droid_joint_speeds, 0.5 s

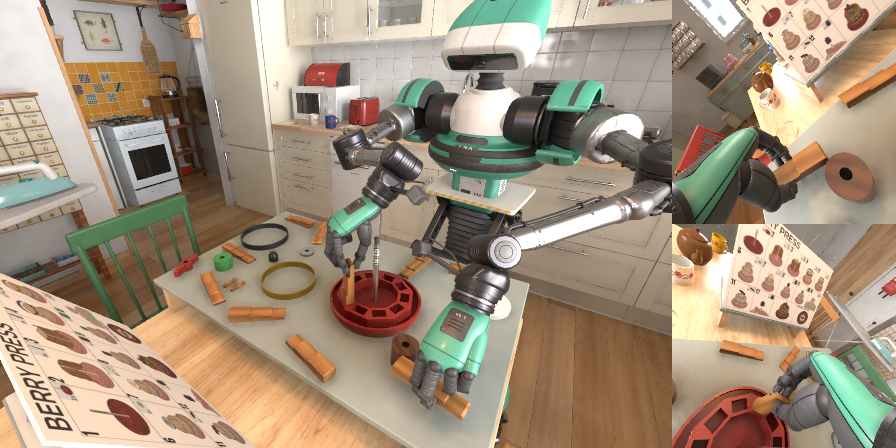R joints 79 9 -72 76 32 -99 86, 594 1 236, 2 0 -100, 87 -50 2, 9, tips 14 32 125, 24 55 126, 6 56 125, -10 42 56, -22 42 51. L joints 90 43 -100 77 57 -48 53, 659 233 156, 4 1 -100, -100 -4 -4, 23, tips 15 -27 124, 24 -65 125, 7 -66 125, -10 -41 57, -22 -42 51. Torso joints 281. Base. Camera 978 359 595, -62 -64 -45, -71 71 -3

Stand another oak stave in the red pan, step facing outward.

[0.10, 0.16, 0.16, 0.25, 0.16, 0.09, -0.36, 0.58, 0.001, -0.026, -0.001, 0.000, 0.034, -0.001, 0.000, 0.032, -0.001, 0.000, -0.004, 0.012, 0.001, -0.005, 0.015, 0.12, 0.50, -0.05, 0.57, 0.55, 0.59, -1.39, 0.92, 0.002, -0.016, -0.005, -0.002, 0.009, -0.002, -0.002, 0.008, -0.004, 0.001, -0.003, -0.002, 0.000, 0.000, 0.000, -0.002, 0.000, 0.000, 0.000]
